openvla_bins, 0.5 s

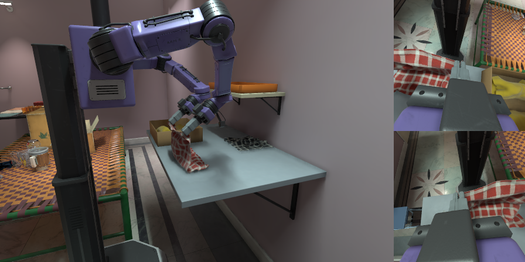R -44 0 849, -71 69 -11, -38 -24 89, 3. L -121 -49 1034, -71 69 -11, -37 -24 90, 2. Base. Camera 1191, -1 -97 -26

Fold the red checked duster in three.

161 160 151 124 126 137 2 161 160 151 124 126 136 2 128 128 128
